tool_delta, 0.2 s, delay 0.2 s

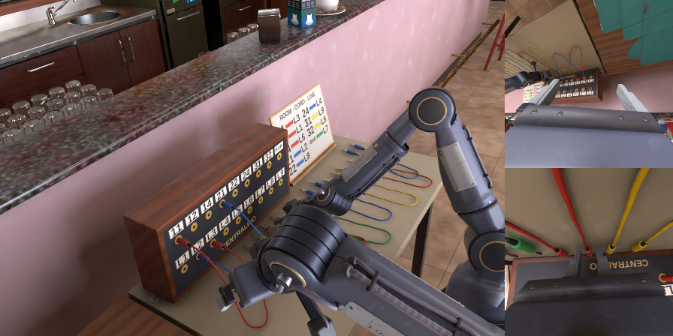R 3 811 1018, -67 64 38, -49 0 -87, 26. L -29 506 495, -27 80 54, -89 0 -45, 110. Base. Camera 832, -4 51 86, 100 8 0

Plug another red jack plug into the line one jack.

R503501503499500499474 L500500500
